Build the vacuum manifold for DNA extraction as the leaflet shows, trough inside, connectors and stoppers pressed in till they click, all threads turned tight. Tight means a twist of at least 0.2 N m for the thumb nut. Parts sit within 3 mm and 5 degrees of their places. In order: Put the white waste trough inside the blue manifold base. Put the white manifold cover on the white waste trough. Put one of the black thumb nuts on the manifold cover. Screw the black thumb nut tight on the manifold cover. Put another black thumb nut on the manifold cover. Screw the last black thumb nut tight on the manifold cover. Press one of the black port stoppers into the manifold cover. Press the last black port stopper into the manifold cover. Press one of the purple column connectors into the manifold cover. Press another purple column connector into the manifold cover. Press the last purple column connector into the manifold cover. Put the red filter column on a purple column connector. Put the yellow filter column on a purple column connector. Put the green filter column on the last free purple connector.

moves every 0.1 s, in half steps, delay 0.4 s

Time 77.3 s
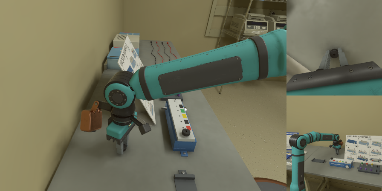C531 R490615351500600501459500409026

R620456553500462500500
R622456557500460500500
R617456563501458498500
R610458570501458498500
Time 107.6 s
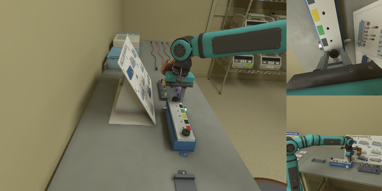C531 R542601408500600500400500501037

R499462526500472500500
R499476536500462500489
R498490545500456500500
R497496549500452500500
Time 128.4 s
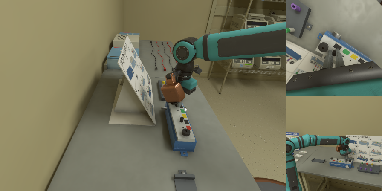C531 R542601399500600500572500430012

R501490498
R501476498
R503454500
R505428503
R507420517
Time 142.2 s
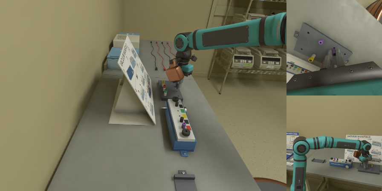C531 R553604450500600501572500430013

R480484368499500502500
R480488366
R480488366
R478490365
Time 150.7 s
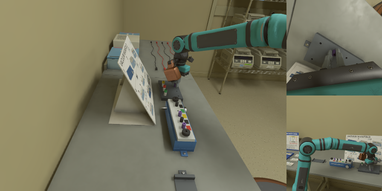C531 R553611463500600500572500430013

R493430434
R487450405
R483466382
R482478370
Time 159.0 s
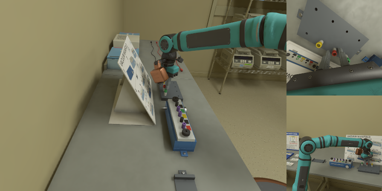C531 R535608450500600500572500430028

R501494498
R501484498
R502466497
R503440495
R503416490
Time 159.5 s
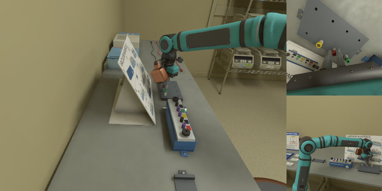C531 R535608450500600500572500430014

R504410471
R505418447
R507440417
R510458392
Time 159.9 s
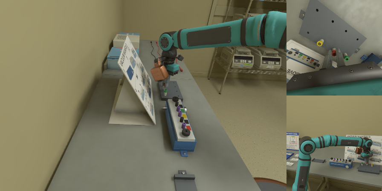C531 R535602450500600500572500430014

R511474373
R511482363
R512486362
R512486362
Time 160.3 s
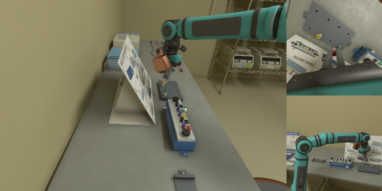C531 R536590441500600500572500430014

R512486362
R512486359
R512488359
R512488359
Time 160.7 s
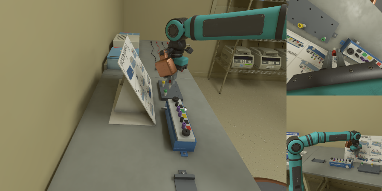C531 R537588422500600501572501430014

R512488362
R511486363
R511490370
R510498385
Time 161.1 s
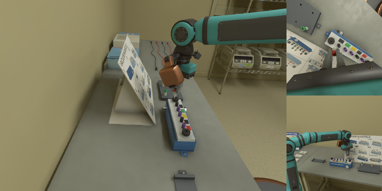C531 R539586396500600501572501430014

R509508411
R506518440
R503520465
R502518484
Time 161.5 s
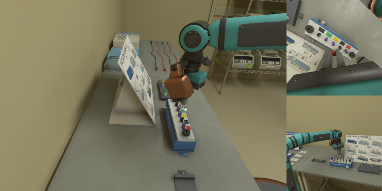C531 R541585377500600501572500430014

hold
hold
hold
hold
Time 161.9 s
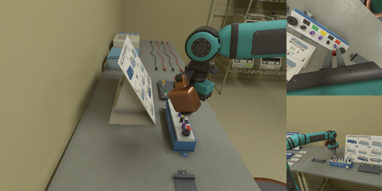C531 R542587365500600500572500430014

R501500498
R501502498
R501508498
R501514498
R503512500
hold
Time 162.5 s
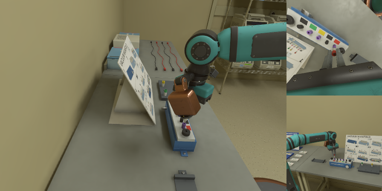C531 R542588365500600500572500430014

hold
hold
R501504498
R501510498500500500510
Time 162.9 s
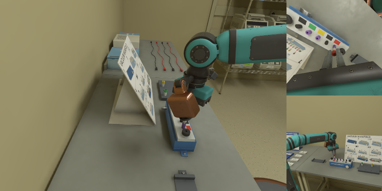C531 R542590365500600500572500430014

R501510498500500500506
R503502500
R503486500
R503468500
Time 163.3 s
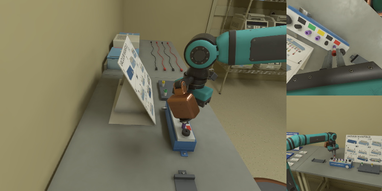C531 R542591365500600500572500430017

R502440501
R501420508
R501420530
R499436553
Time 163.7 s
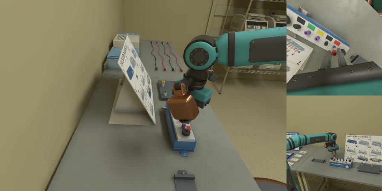C531 R542591365500600500572500430020

R498466586
R496494610500500500507
R496514627
R495524636
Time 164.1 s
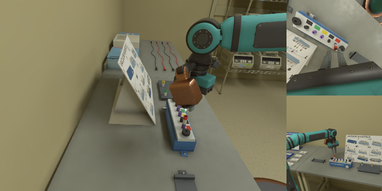C531 R542579369500600500572500430020

R495526639
R496528641503500500500
R497528640
R497528640
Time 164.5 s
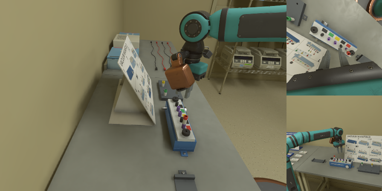C531 R540579385500600499572500430027

R495528639
R495528639
R494528640
R495528639
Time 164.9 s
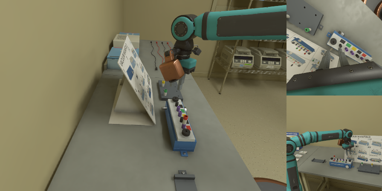C531 R539584411500600499572500430027

R494528640
R495528639
R496530630
R497534615
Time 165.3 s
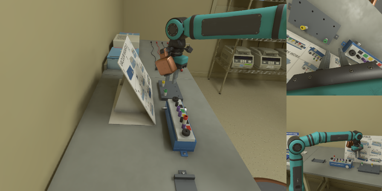C531 R537588431500600500572500430027

R498536586
R498536558
R501530530
R502520511
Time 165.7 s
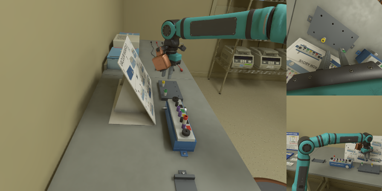C531 R536594453500600500572500430027

R502512504
hold
hold
hold
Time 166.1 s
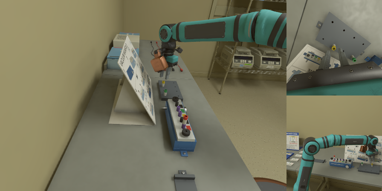C531 R536600463500600500572500430027

hold
R502506497
R502516497
R501526498
R503532500
